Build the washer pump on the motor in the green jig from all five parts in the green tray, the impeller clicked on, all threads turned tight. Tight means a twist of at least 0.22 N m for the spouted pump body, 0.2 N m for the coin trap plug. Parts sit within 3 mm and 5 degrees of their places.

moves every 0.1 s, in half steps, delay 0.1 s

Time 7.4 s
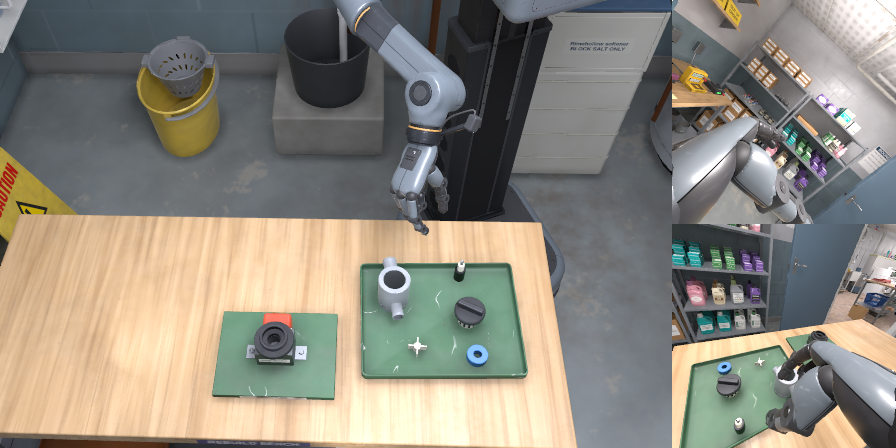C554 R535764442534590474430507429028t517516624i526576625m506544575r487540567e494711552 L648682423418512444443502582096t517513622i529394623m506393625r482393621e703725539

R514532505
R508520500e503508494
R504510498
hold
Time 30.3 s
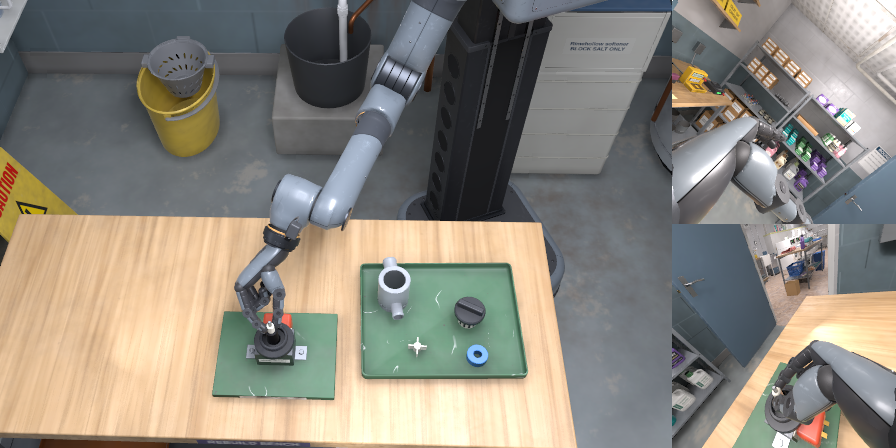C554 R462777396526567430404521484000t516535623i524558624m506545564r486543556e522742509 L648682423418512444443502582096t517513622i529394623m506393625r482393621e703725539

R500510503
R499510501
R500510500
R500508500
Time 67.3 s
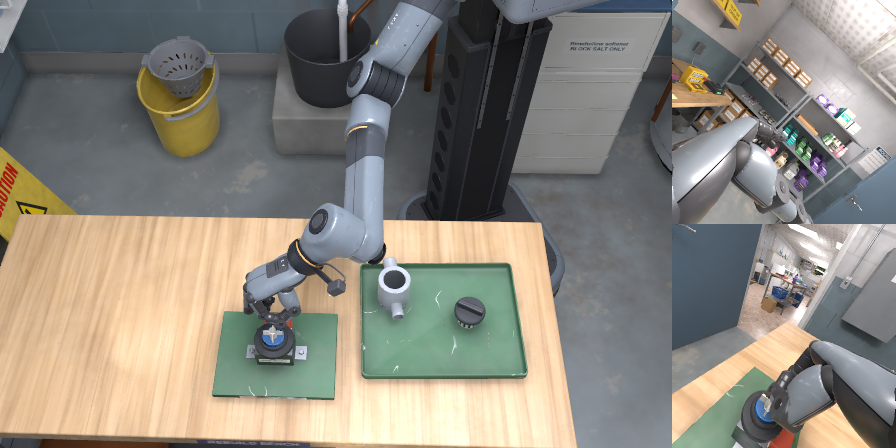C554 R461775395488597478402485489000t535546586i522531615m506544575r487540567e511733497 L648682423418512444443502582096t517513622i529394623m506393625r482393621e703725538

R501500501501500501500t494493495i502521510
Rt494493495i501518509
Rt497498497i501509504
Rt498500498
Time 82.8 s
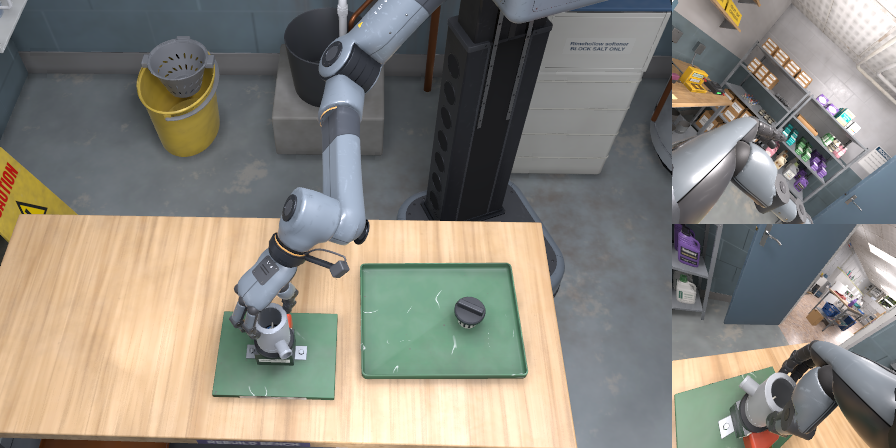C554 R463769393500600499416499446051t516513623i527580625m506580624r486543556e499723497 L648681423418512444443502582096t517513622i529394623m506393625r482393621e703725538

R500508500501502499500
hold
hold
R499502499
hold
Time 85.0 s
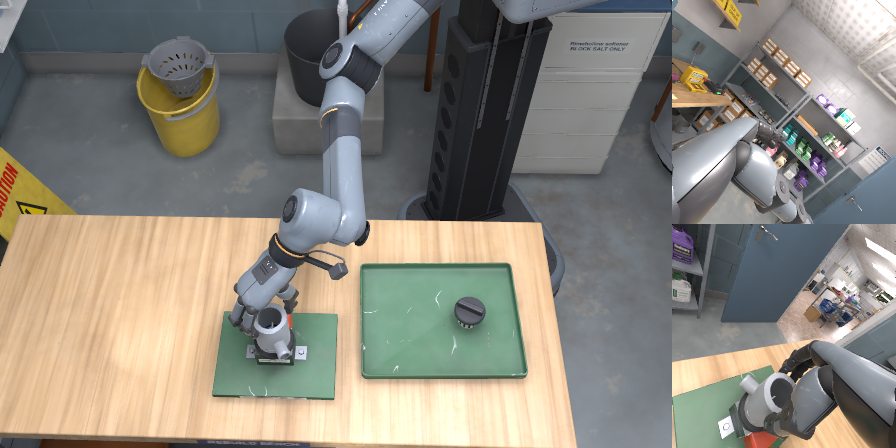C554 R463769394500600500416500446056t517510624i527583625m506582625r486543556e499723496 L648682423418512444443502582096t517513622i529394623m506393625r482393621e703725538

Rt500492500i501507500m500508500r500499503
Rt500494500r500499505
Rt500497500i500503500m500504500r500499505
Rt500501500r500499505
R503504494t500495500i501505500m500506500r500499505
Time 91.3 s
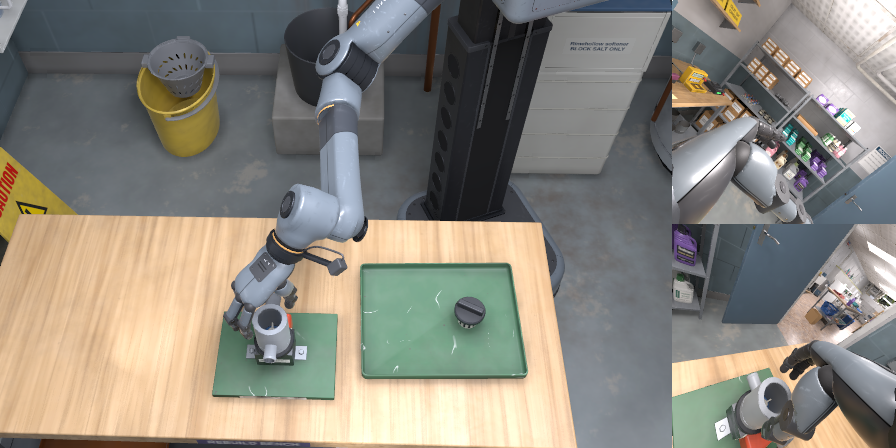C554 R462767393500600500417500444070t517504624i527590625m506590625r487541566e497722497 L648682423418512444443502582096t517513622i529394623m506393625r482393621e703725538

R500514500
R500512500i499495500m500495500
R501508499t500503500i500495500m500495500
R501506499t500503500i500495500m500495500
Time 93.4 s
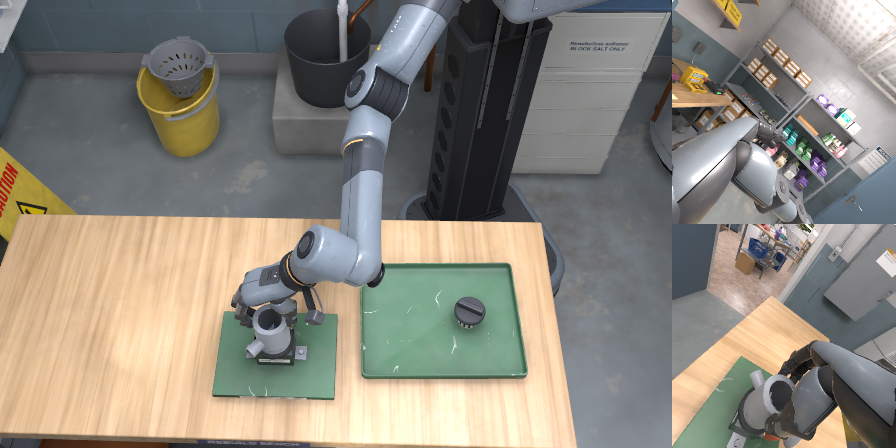C554 R462770394500600499404500527050t515509624i526576624m506576624r487541558e514720472 L648682423418512444443502582096t517513622i529394623m506393625r482393621e703725539

R500500503501548499500t505535493r500501499
R500502503501546499500
R500502503500540500500
R501500501500528500500
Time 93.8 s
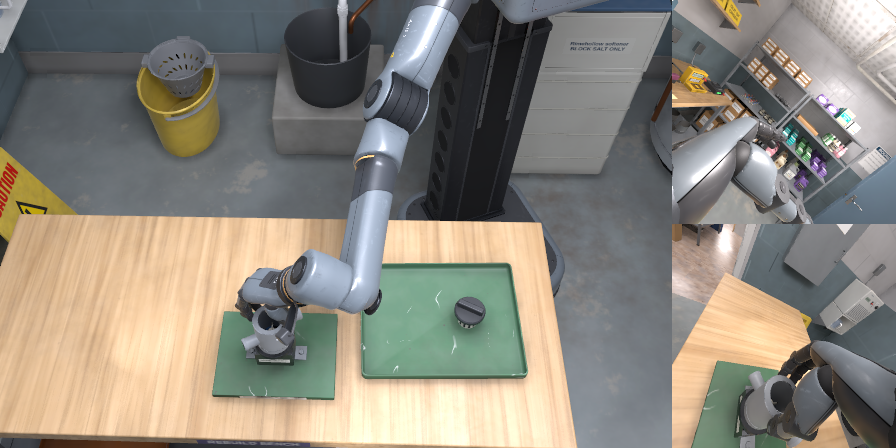C554 R462770394500600500420500559050t511509623i526576624m506576624r486543557e520710460 L648682423418512444443502582096t517513622i529394623m506393625r482393621e703725538

R501500501501520499500
R501502501500518497500
R501498501500496500500
hold
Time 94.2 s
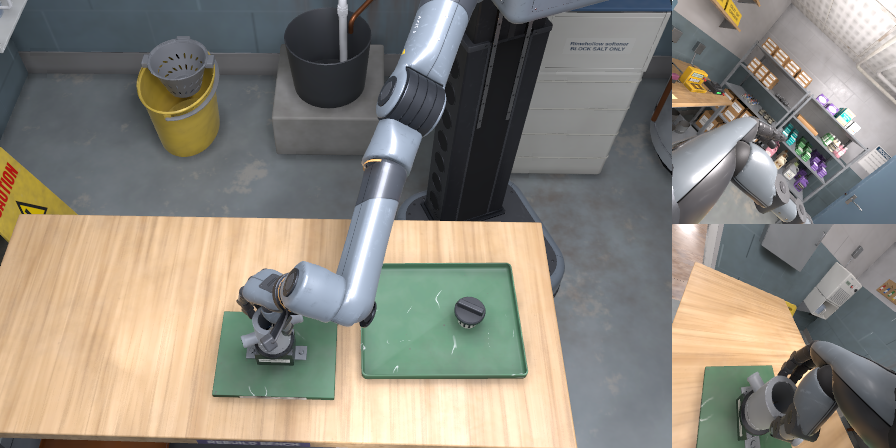C554 R462770393500600500428500569050t508509623i526575624m506576624r486543557e524702453 L647682423418512444443502582096t517513622i529394623m506393625r482393621e703725538

hold
hold
hold
Rt505522498i499490498m500489497
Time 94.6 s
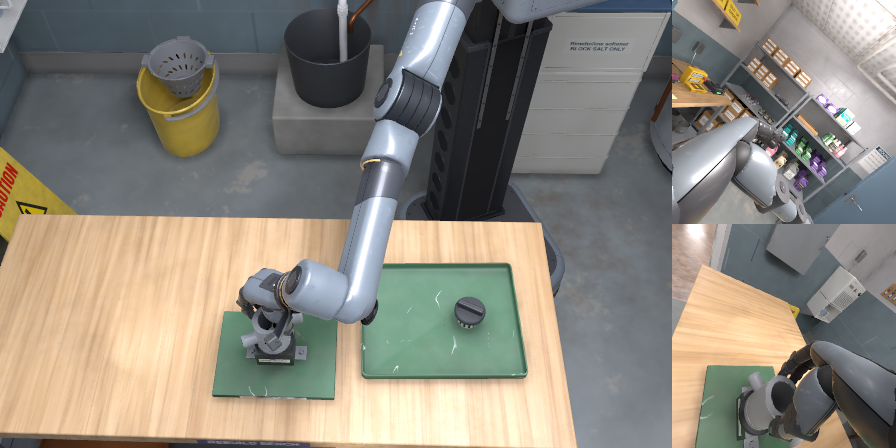C554 R462770393499600501424499565050t510509623i526575624m506576625r486543557e522707457 L648681423418512444443502582096t517513622i529394623m506393625r482393621e703725538

Rt501504500i500498500m500498500
Rt500499500i500501500m500501500
Rt500499500i500501500m500501500
R501500501t500499500i500502500m500502500
Rt501498500i500502500m500502500
Rt503495500i501509500m500508500r500499503
Rt505495500i501511500m500510500r500498506
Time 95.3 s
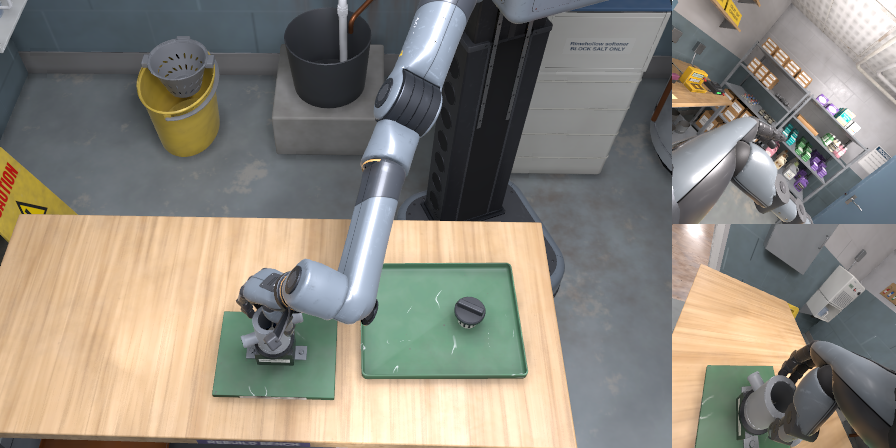C554 R462770394500600500425499566057t510506623i526579625m506580625r486543557e522707457 L648682423418512444443502582096t517513622i529394623m506393625r482393621e703725538

Rt505498500i501508500r500498506
Rt504501501r500499506
hold
Rr500500503
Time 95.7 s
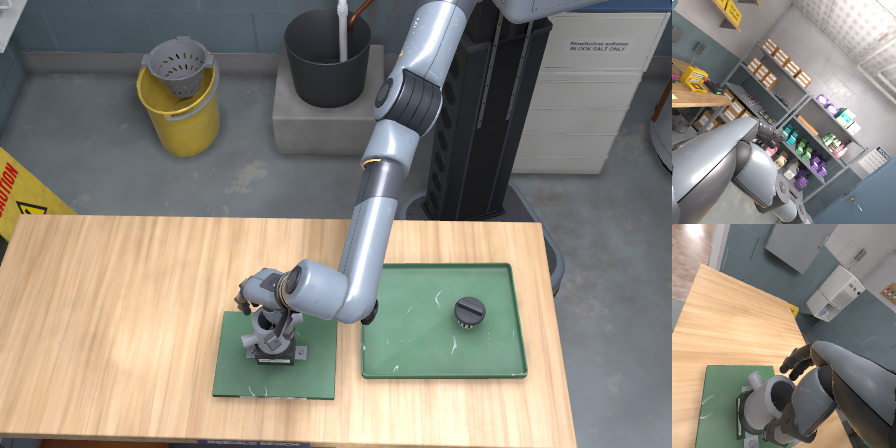C554 R462770394500600500425499566070t515503624i527589625m506589625r487540564e522707456 L648682423418512444443502582096t517513622i529394623m506393625r482393621e703725539

Rt501501500
hold
hold
R501486501t500502500i500495500m500496500
R507472501500498500500t500508500i499490500m500490500
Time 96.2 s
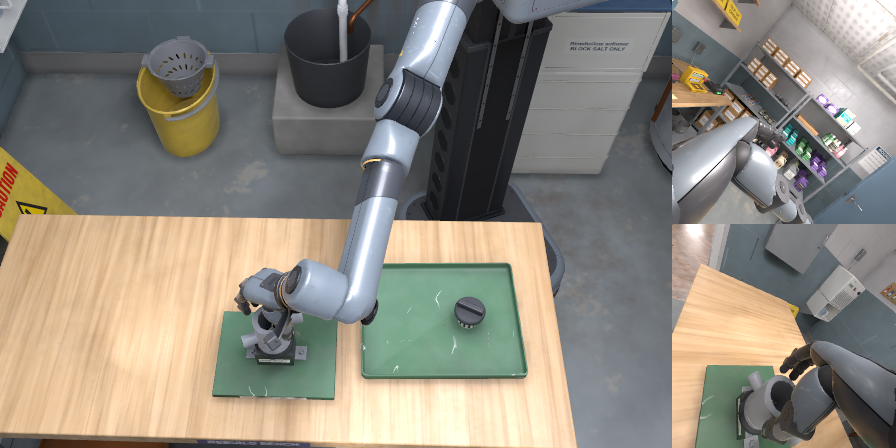C554 R462768394500600500425499566067t517505624i527587625m506588625r487540566e521708457 L648682423418512444443502582096t517513622i529394623m506393625r482393621e703725538

R527460506499494501500t500511500i499488500m500488500
R549456512500488500500t500510500i499488500m500488500
R572464519500470500500t500510500i499489500m500488500
R586474524501452501500t500509500i500495500m500494500e505580575
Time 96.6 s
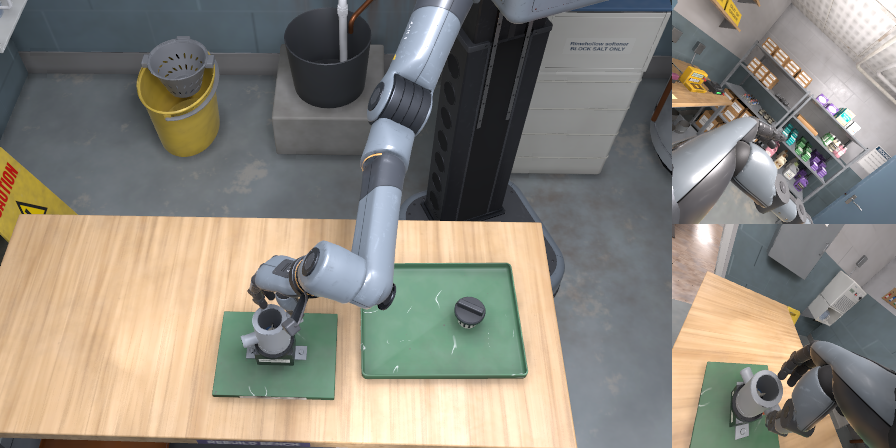C554 R470761395499600500420500560043t517515624i526574625m506575625r487540566e519715464 L648682423418512444443502582096t517513622i529394623m506393625r482393621e703725538

R596488528501438501500t500505500
R600498526501430501500t501505499i500495499m500495499r500500499
R605508527501428501500t500501500i500499500m500498500r500500501
R605512527501426501500t500503499i500499500m500498499r500500501
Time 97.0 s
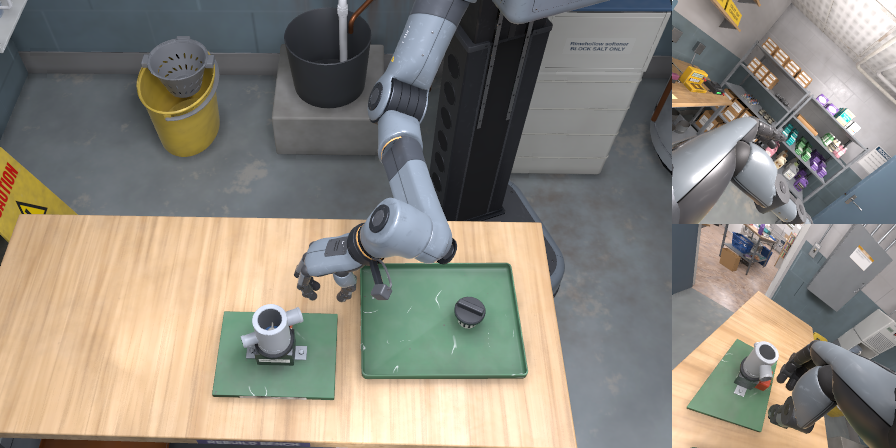C554 R493759401498600499401498510028t517523623i525568624m506567624r487540566e520734486 L648682423418512444443502582096t517513622i529394623m506393625r482393621e703726538

R606516526501426501500t501514497i500494499m500494498r500500498e484524580
R606520526501426501500t500501500i500501500m500499500r500500499e478514575
R605526524500426500500t500507499i500496499m500497499r500500499e477508571
R603528526500426500500t499495501i500503500m500504501r500500501
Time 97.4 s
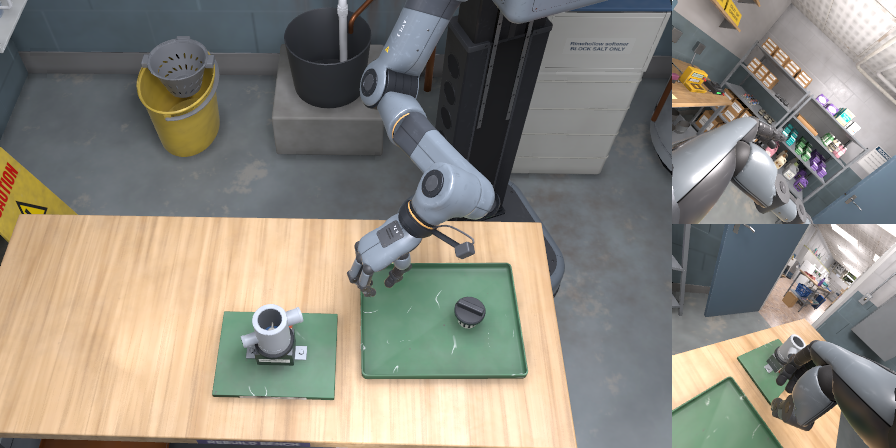C554 R516763407497600498410496456020t517529623i525566624m506565624r487540566e516738503 L648682423418512444443502582096t517513622i529394623m506393625r482393621e703725538

R600530523500426500500i500502501
R599534522500428500500t500495501r500500501
R590534519499442499500
R580534516499460499500e490496518
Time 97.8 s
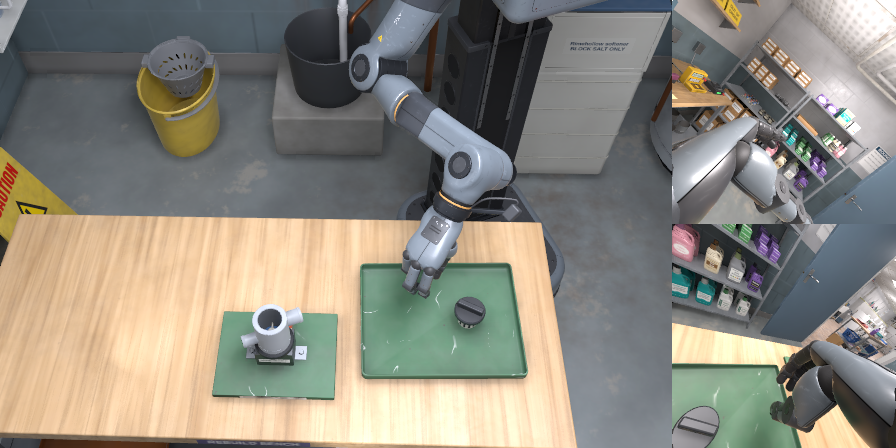C554 R536769411497600496442495419026t517526623i525568625m506568624r487540566e512737513 L648682423418512444443502582096t517513622i529394623m506393625r482393621e703725538

R566534511499476499500
R548530506
R533524503
R518518500
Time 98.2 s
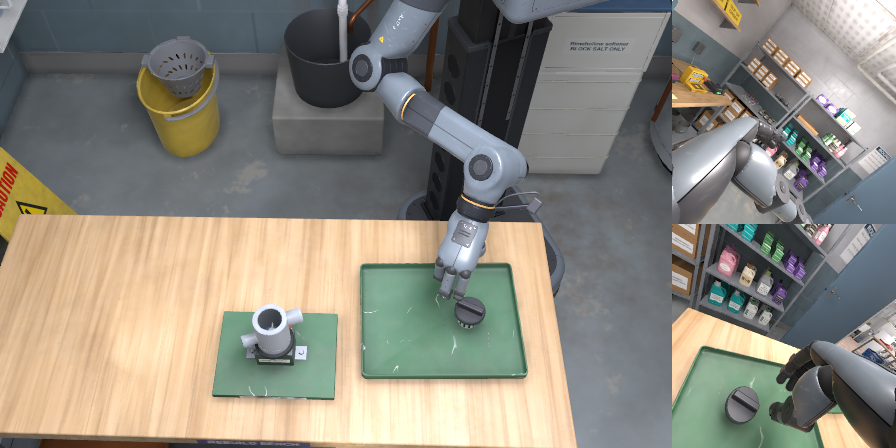C554 R548776413498600495451495413026t517525623i525568625m506568624r487540567e513738513 L648682423418512444443502582096t517513622i529394623m506393625r482393621e703725538

R508510500
hold
hold
hold
hold
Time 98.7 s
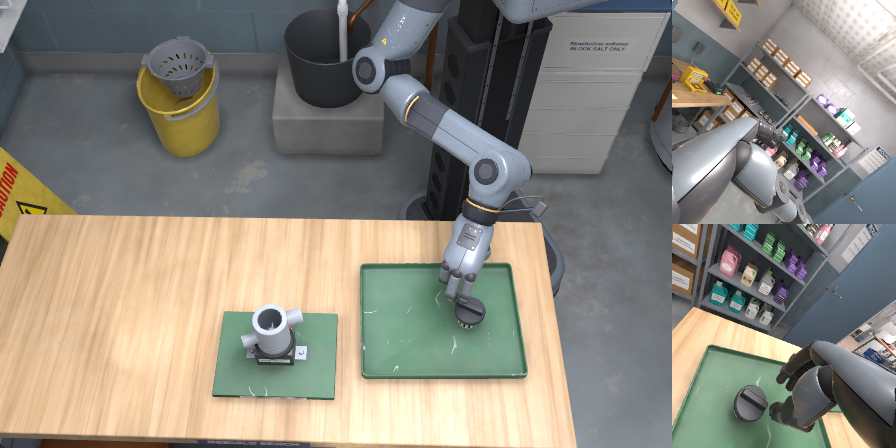C554 R549777413498600495451495413027t517525623i525568625m506568624r487540567e514738513 L648682423418512444443502582096t517513622i529394623m506393625r482393621e703725538

R503508500
R506518497
R511532494
R517540491
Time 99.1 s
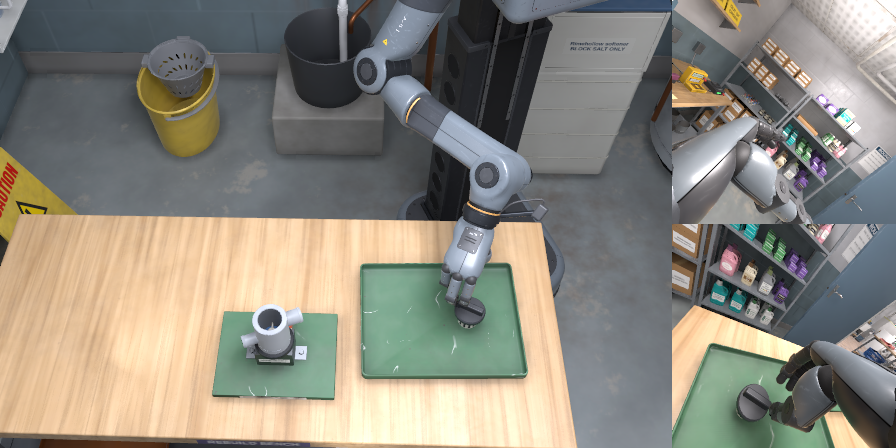C554 R550781412498600495451495413027t517525623i525568625m506568624r487540567e515739513 L648681423418512444443502582096t517513622i529394623m506393625r482393621e703725538

R517540491
R512534492500500500500t500503500i500496499m500498500
R507524495t500505500i499494499m500496500
R504514498t500505500m500495500
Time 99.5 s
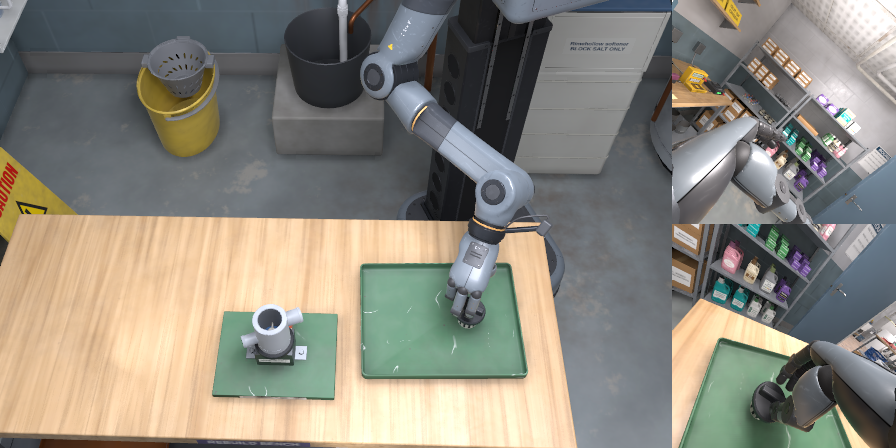C554 R553788410498600496451495413021t517528623i525565624m506566624r487540567e518740511 L648682423418512444443502582096t517513622i529394623m506393625r482393621e703725538

R503506500t500504500i500496500m500495500
Rt500504500i500497500m500495500
Rt500504500i500497500m500495500
Rt500504500i500496500m500495500
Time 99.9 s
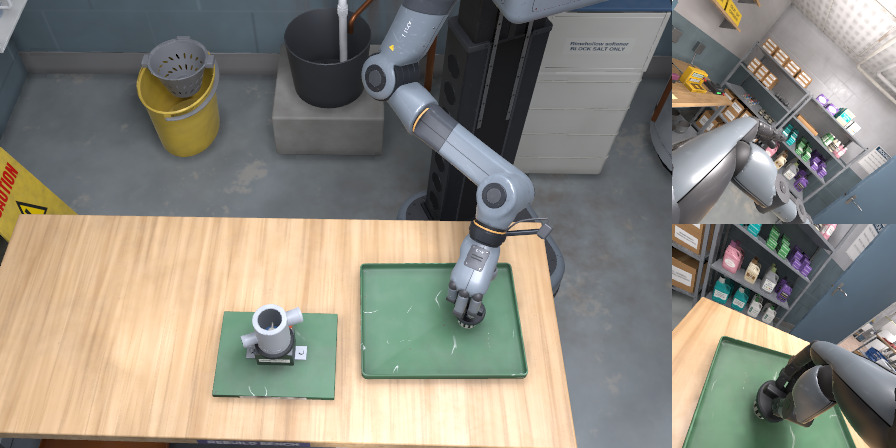C554 R553789410498600496451495413011t517533624i525560624m506560625r487540567e519740511 L648682423418512444443502582096t517513622i529394623m506393625r482393621e703725538

Rt500502500m500495500
Rt500501500i500500501m500499500
Rt501513496i500496498m500495497r500500499
Rt503524490i499490495m500490494r500500497
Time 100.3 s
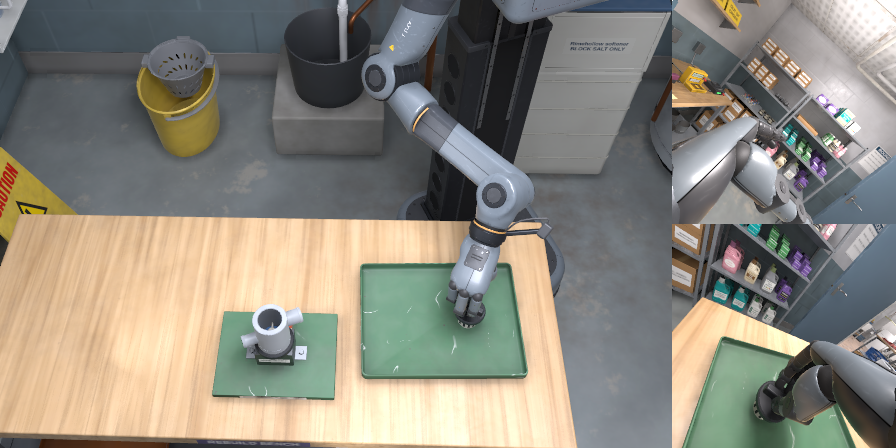C554 R553789410498600496451495413009t517534624i525559625m506558625r487540566e519740511 L648682423418512444443502582096t517513622i529394623m506393625r482393621e703725538

R499498499t504532485i499485493m500486492
R491488498t503530486i499485494r500500497e490494496
R481476497m500486493r500500497
R460462494r500500497
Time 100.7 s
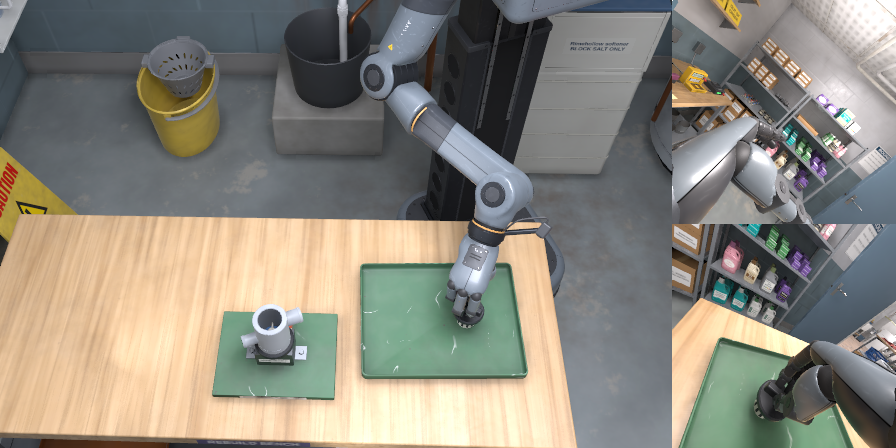C554 R551786410498600496451495413006t517536623i525559624m506558624r487540562e517739511 L648682423418512444443502582096t517513622i529394623m506393625r482393621e703725539

R437450489t504528487r500500497
R420442484
R411440482m500485492r500501497e452472502
R406442482
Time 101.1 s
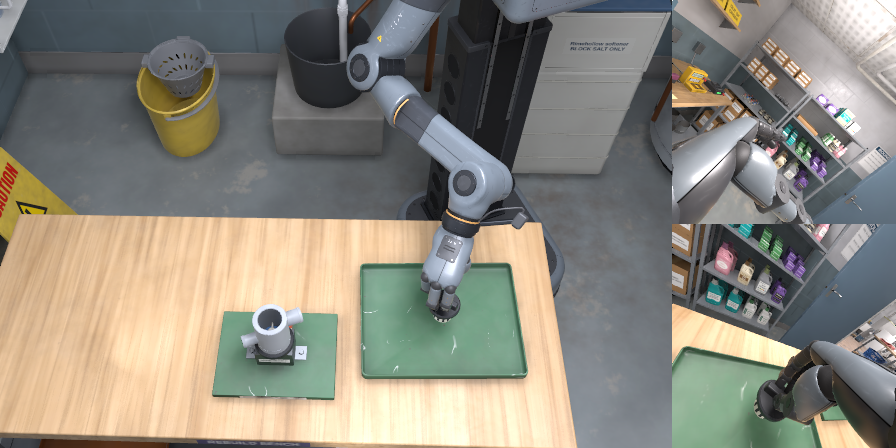C554 R535775407498600496451495413006t517536623i525559624m506558624r487541559e508735512 L648682423418512444443502582096t517513622i529394623m506393625r482393621e703725539

R404442481500498500500
R404444481r500501499
R401446481
R400450483
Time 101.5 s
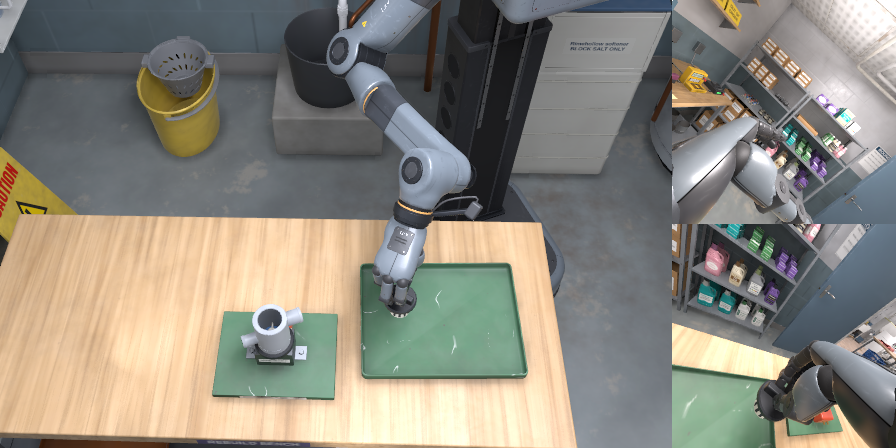C554 R514763403499600496452496412006t517536623i525559624m506558624r487542557e500728512 L648682423418512444443502582096t517513622i529394623m506393625r482393621e703725538

R401452481e464464495
R400454480499498501500
R397454480
R397458480
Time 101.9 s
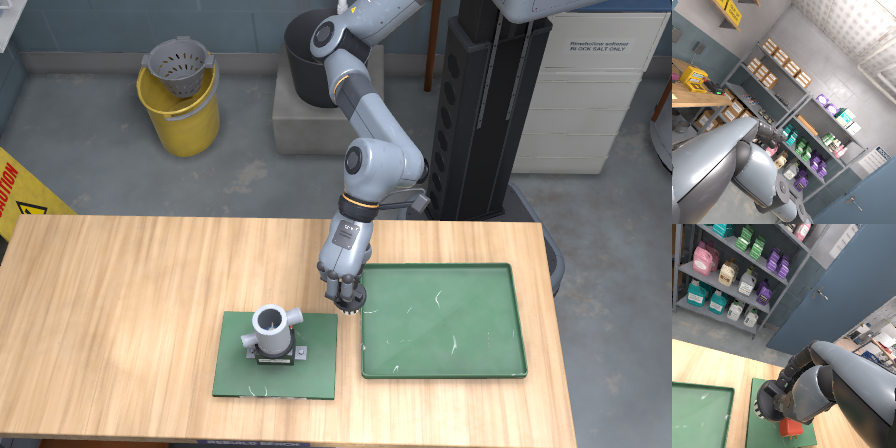C554 R491753399498600496453495412006t517536623i525559624m506558624r487542557e493721511 L648682423418512444443502582096t517513622i529394623m506393625r482393621e703725539

R397464480
R404474481
R413486483
R430502488
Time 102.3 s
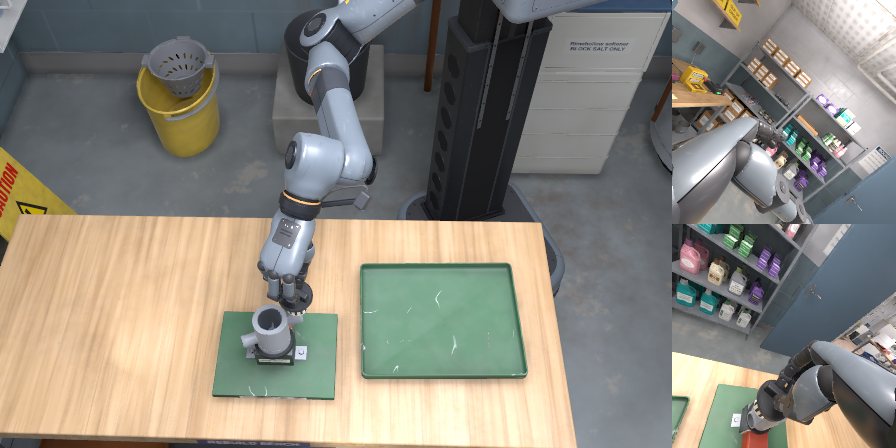C554 R470747395499600496453496412006t517536623i525559624m506558624r487542557e489716507 L648682423418512444443502582096t517513622i529394623m506393625r482393621e703725539

R449514491
R473520494
R491518498
R499512501
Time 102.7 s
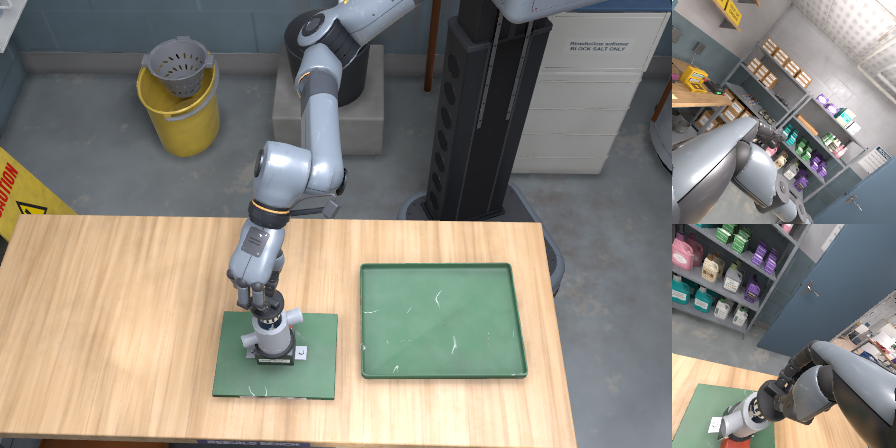C554 R463751393498600496453495412006t517536623i525559624m506558624r487542557e489715505 L648682423418512444443502582096t517513622i529394623m506393625r482393621e703725539

R499504501
hold
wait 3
R501502501
R501506501
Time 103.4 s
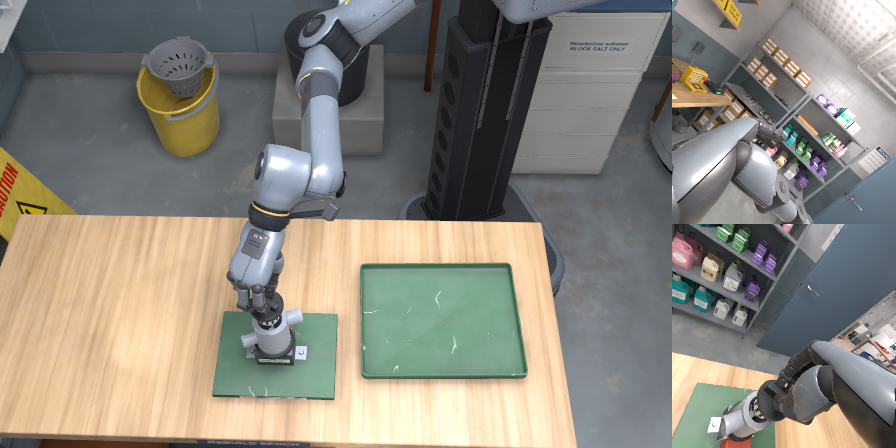C554 R463752393498600496453495412006t517536623i525559624m506558624r487542557e490715505 L648682423418512444443502582096t517513622i529394623m506393625r482393621e703725539

R500510500
R500510500
R500510500
R500510500
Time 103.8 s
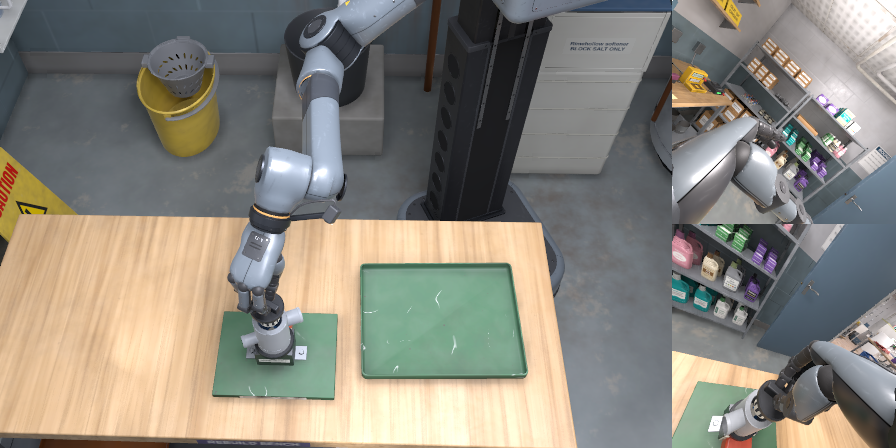C554 R463754393498600496453495412006t517536623i525559624m506558624r487542557e490716506 L648682423418512444443502582096t517513622i529394623m506393625r482393621e703725539

R500510500
R500510500
R501510501
R501510501
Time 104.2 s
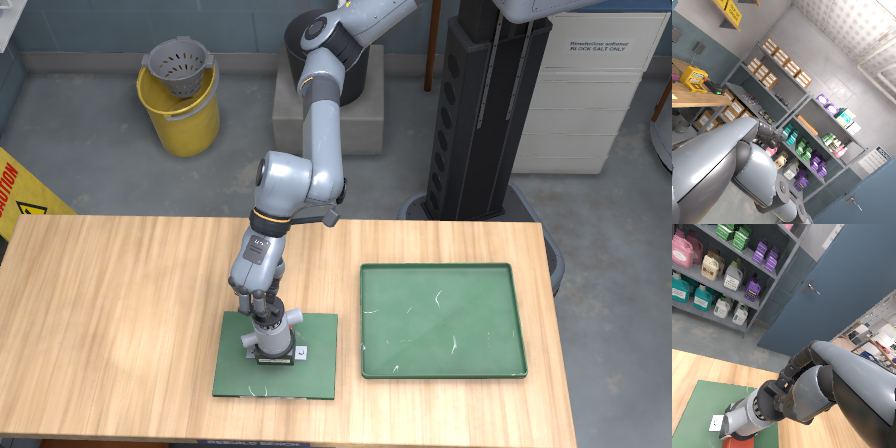C554 R463756393498600496453495412006t517536623i525559624m506558624r487542557e491717506 L648682423418512444443502582096t517513622i529394623m506393625r482393621e703725539

R500510500
R500510500
R500510500
R500510500
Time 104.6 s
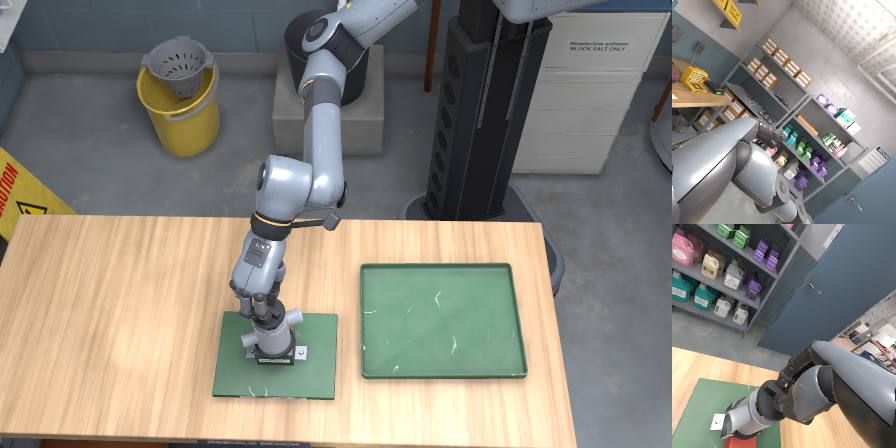C554 R463758393498600496453495412006t517536623i525559624m506558624r487542557e491718506 L648682423418512444443502582096t517513622i529394623m506393625r482393621e703725539

R500508500
R500510500
R500510500e496496502
R500510500e496496502
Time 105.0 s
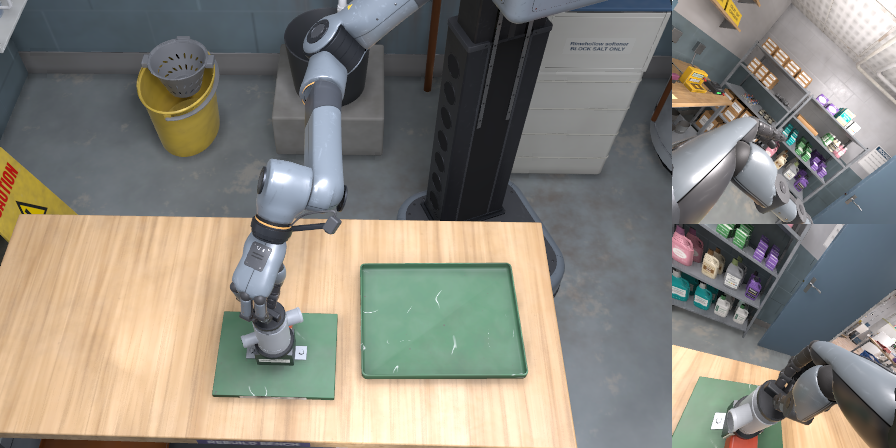C554 R463761393498600496453495412006t517536623i525559624m506558624r487542557e491718506 L648682423418512444443502582096t517513622i529394623m506393625r482393621e703725538

R499508501
R499510501
hold
hold
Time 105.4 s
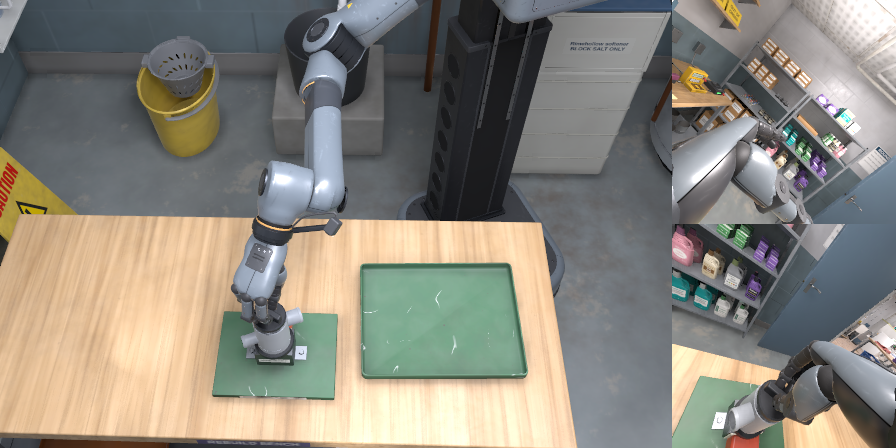C554 R463761393498600495453494412006t517536623i525559624m506558624r487542557e491718506 L648681423418512444443502582096t517513622i529394623m506393625r482393621e703725538

R497508500501508499500
R497510500501522499500
R499510499501542499500
R499510499501560499500
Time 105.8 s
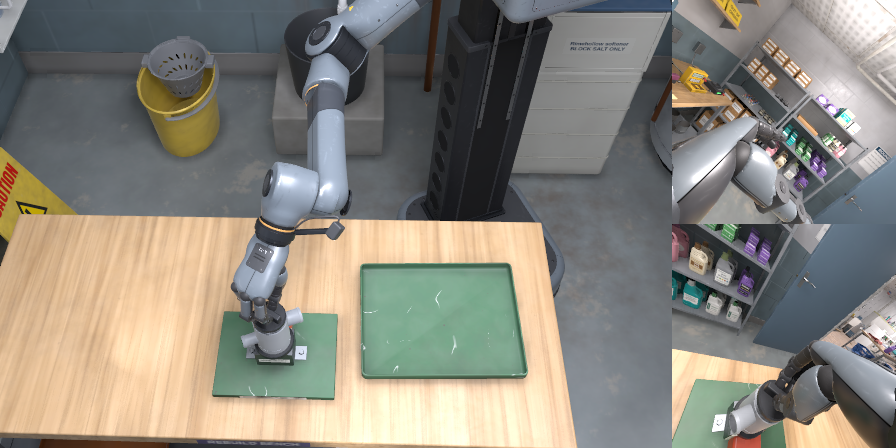C554 R463761393498600495439495421006t517536623i525559624m506558624r487542557e494720504 L648681424418512444443502582096t517513622i529394623m506393625r482393621e703725538

R499510499503574500500
R497510500503584500500
R497512500501588499500
R497512500501590499500
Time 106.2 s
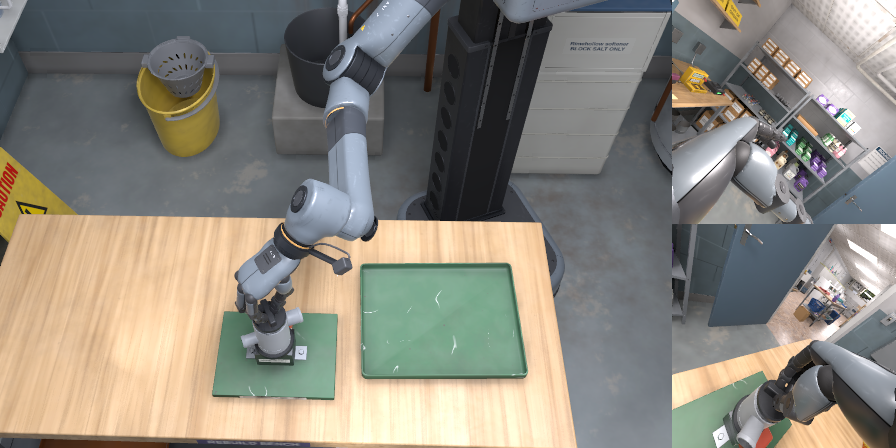C554 R463761393496600497408495461006t517536623i525559624m506557624r487542557e500724495 L648682423418512444443502582096t517513622i529394623m506393625r482393621e703725538

R497512500501588499500
R497512500501580499500
R497512500501566499500
R497510500503550500500
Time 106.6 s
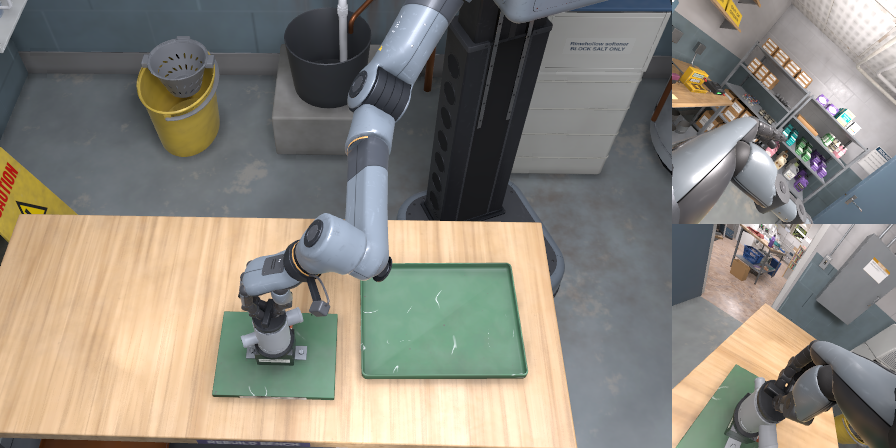C554 R463761393496600499403496526006t517536623i525558624m506557624r487542557e513721474 L648682423418512444443502582096t517513622i529394623m506393625r482393621e703725538

R497510500503532500500
hold
hold
hold
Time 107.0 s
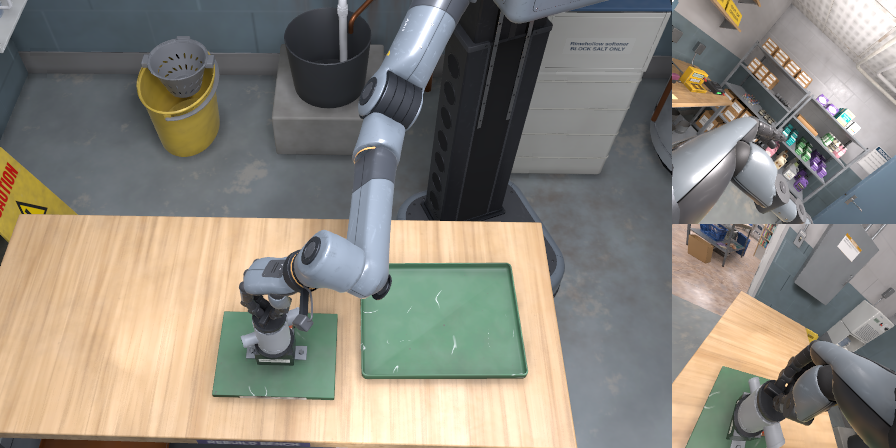C554 R463761393495600501408496539006t516536623i525558624m506557624r487542557e515719469 L648681423418512444443502582096t517513622i529394623m506393625r482393621e703725538

R499502499500500500500
hold
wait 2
R500500500
hold
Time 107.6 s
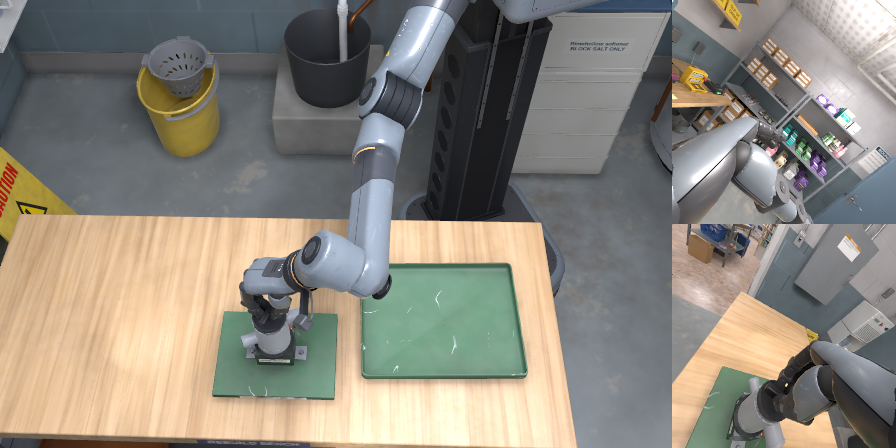C554 R463761393495600500408496539006t516536623i525558624m506557624r487542557e515719469 L648681423418512444443502582096t517513622i529394623m506393625r482393621e703725538

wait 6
Rt504523491i499488496m500489495r500501499
Rt501509497i500495498m500496498r500501500
R500500500t500499500i500501500m500501500r500499500
Rt500499500r500499501
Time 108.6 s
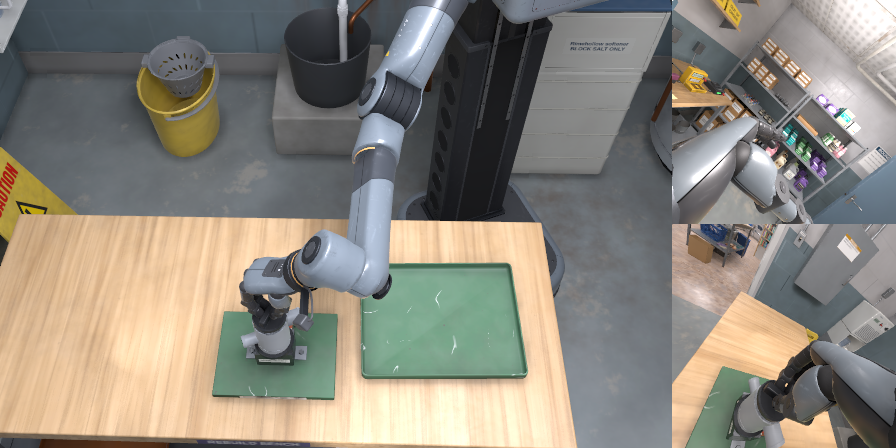C554 R463761393495600501408496539008t516534623i525559624m506559624r486543557e515719469 L648681423418512444443502582096t517513622i529394623m506393625r482393621e703725538

Rt500499500i500502500m500501500
Rt500498500i500502500m500502500
Rt500495500i500505500m500505500r500500501
Rt500490500i501509500m500510500r500499504
Rt500492500i501507500r500498506
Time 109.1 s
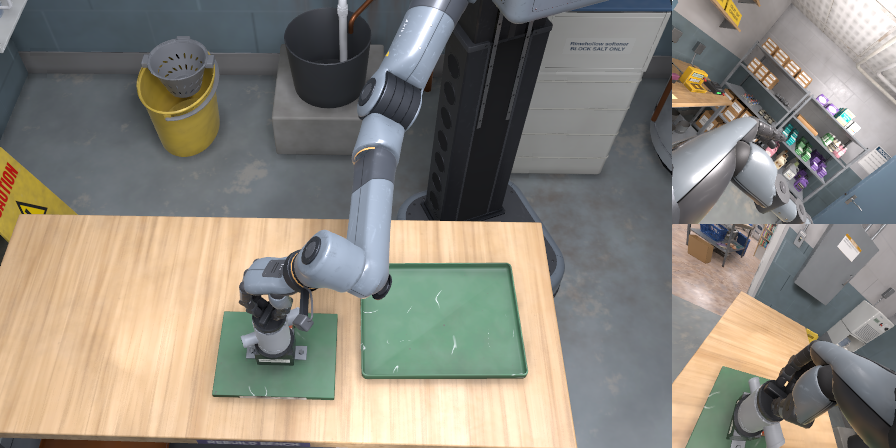C554 R463761393495600501408496539020t516528623i525565624m506565624r487541559e515719469 L648682423418512444443502582096t517513622i529394623m506393625r482393621e703725538

Rr500499506
Rr500500505
Ri500501500r500500503
Rt500498500i500503500m500502500r500500502
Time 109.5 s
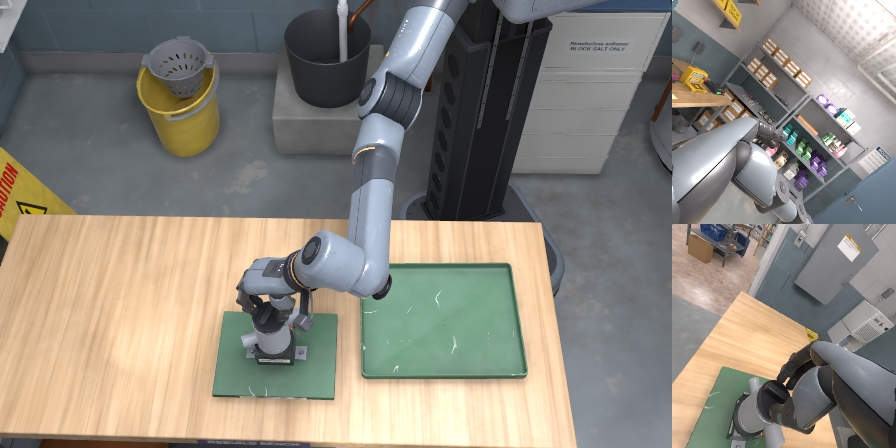C554 R463761393495600501408496539030t516523623i526569624m506570624r487540566e515719469 L648682423418512444443502582096t517513622i529394623m506393625r482393621e703725538

R493500496t500493500i501508500m500507500
R483500492
R473498492
R468500493
